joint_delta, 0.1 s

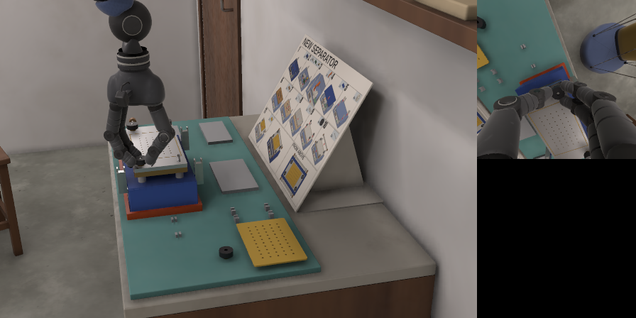R joints 132 29 -115 126 -66 28 29, 589 -83 134, 0 0 -100, -91 42 0, 13, tips 0 -19 176, 15 17 178, -15 17 177. Torso joints 524. Base. Camera 577 -1286 650, 15 90 -41, 98 -18 -2

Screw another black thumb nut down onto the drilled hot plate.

R491506510502491496744487t500507498i500495498m500496498 T501 B500500500
